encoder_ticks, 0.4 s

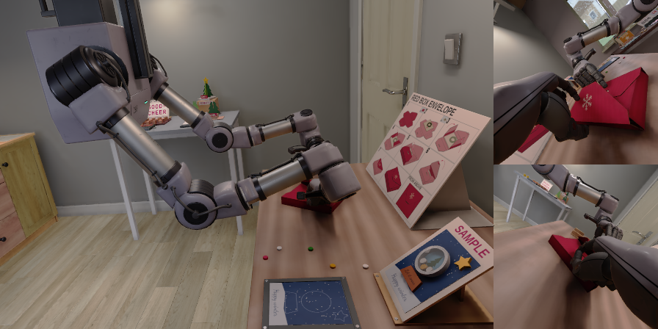R joints 26 -1 83 57 -99 -67, 523 -86 11, -5 34 -94, 11 94 33, 0, tips 33 78 95, 26 110 122, 5 40 64, -11 38 59, -27 37 54. L joints 37 -1 63 72 -89 -83, 591 38 44, 7 -59 -81, 0 81 -59, 33, tips 15 -14 124, 23 -79 126, 5 -43 75, -11 -40 66, -27 -38 59. Torso joints 490. Base. Camera 315 -911 456, 3 94 -33, 99 -7 -10
2343,2039,2993,2693,920,1282,0,33,78,95,26,110,122,5,40,64,-11,38,59,-27,37,54,2472,2042,2759,2870,1031,1100,33,15,-14,124,23,-79,126,5,-43,75,-11,-40,66,-27,-38,59,490,0,0,2048

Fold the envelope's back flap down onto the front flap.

2342,2037,2994,2687,920,1281,0,33,78,95,26,109,122,5,40,64,-11,38,58,-27,37,54,2455,1997,2827,2741,1008,1152,33,15,-13,125,24,-80,126,5,-43,75,-11,-40,66,-27,-38,59,490,0,0,2048
